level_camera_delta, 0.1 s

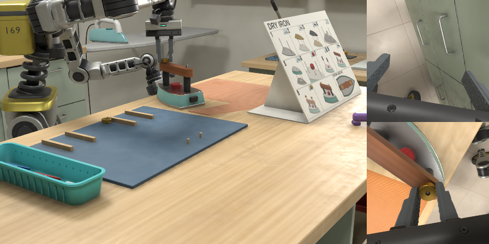R -62 282 1625, 2 100 1, -100 2 3, 25. L -77 555 1989, 33 91 -25, 32 -36 -88, 110. Base. Camera 1316, 0 29 96, 100 2 0

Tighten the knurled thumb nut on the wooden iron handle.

R499500500500500499476 L500500500
